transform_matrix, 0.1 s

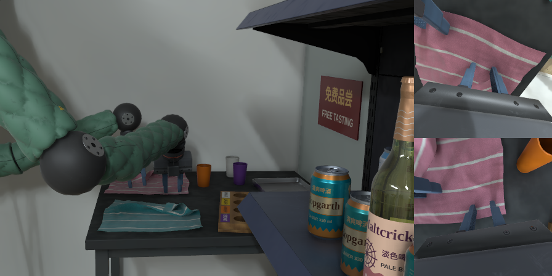R 688 104 817, 9 38 -92, 99 -11 5, 31. L 589 177 817, 15 -1 -99, -98 10 -15, 33. Base. Camera 415 -1288 1228, 26 95 -18, 97 -26 3
right matrix: 0.082 0.993 0.087 0.688 0.917 -0.109 0.383 0.104 0.390 0.048 -0.920 0.817; gripper: 0.031
left matrix: -0.098 -0.984 0.149 0.589 -0.995 0.097 -0.015 0.177 0.000 -0.150 -0.989 0.817; gripper: 0.033
base: 0.000 0.000 0.000

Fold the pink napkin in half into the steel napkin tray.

right matrix: 0.083 0.993 0.087 0.689 0.917 -0.110 0.383 0.104 0.390 0.048 -0.920 0.815
left matrix: -0.098 -0.984 0.150 0.590 -0.995 0.097 -0.015 0.177 0.000 -0.151 -0.989 0.815
